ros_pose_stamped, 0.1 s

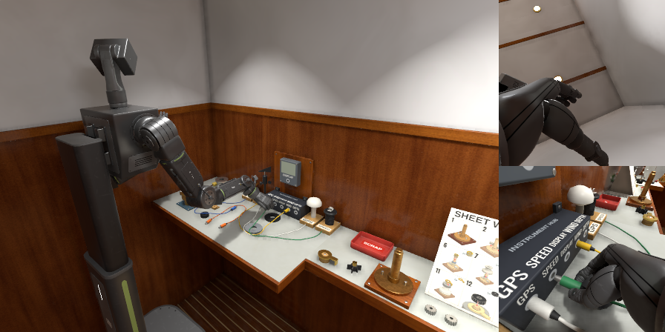R 592 -296 44, 55 6 -84, 0 -100 -7, 4, tips 14 27 104, 13 50 106, 5 38 52, -8 36 47, -18 35 43. L 353 201 488, 52 50 70, 6 79 -61, 81, tips 13 10 103, 18 -89 104, 3 -90 105, -11 -90 102, -24 -88 86. Base. Camera -415 -1002 731, 72 60 -35, 63 -78 -3
right_pose: {position: {x: 0.5918, y: -0.2964, z: 0.0437}, orientation: {x: -0.958, y: 0.011, z: -0.284, w: 0.033}}
right_gripper: {position: 0.0043}
right_thumb: {thumb_x: 0.0141, thumb_y: 0.0267, thumb_z: 0.1044}
right_index: {index_x: 0.0131, index_y: 0.0495, index_z: 0.1057}
right_middle: {middle_x: 0.0053, middle_y: 0.0377, middle_z: 0.0522}
right_ring: {ring_x: -0.0083, ring_y: 0.0361, ring_z: 0.0471}
right_little: {little_x: -0.0181, little_y: 0.0347, little_z: 0.0428}
left_pose: {position: {x: 0.3528, y: 0.2011, z: 0.4875}, orientation: {x: -0.304, y: 0.245, z: -0.117, w: 0.913}}
left_gripper: {position: 0.0806}
left_thumb: {thumb_x: 0.0127, thumb_y: 0.0103, thumb_z: 0.1033}
left_index: {index_x: 0.0178, index_y: -0.0890, index_z: 0.1043}
left_middle: {middle_x: 0.0033, middle_y: -0.0895, middle_z: 0.1053}
left_ring: {ring_x: -0.0106, ring_y: -0.0901, ring_z: 0.1021}
left_little: {little_x: -0.0236, little_y: -0.0879, little_z: 0.0857}
base: {forward: 0.0000, left: 0.0000, turn_left: 0.000}

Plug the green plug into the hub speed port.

right_pose: {position: {x: 0.5927, y: -0.2965, z: 0.0438}, orientation: {x: -0.959, y: 0.020, z: -0.280, w: 0.030}}
right_gripper: {position: 0.0000}
right_thumb: {thumb_x: 0.0146, thumb_y: 0.0349, thumb_z: 0.1020}
right_index: {index_x: 0.0141, index_y: 0.0405, index_z: 0.1027}
right_ring: {ring_x: -0.0084, ring_y: 0.0364, ring_z: 0.0470}
right_little: {little_x: -0.0178, little_y: 0.0347, little_z: 0.0428}
left_pose: {position: {x: 0.3530, y: 0.2012, z: 0.4875}, orientation: {x: -0.304, y: 0.245, z: -0.117, w: 0.913}}
base: {forward: -0.0001, left: 0.0000, turn_left: 0.000}
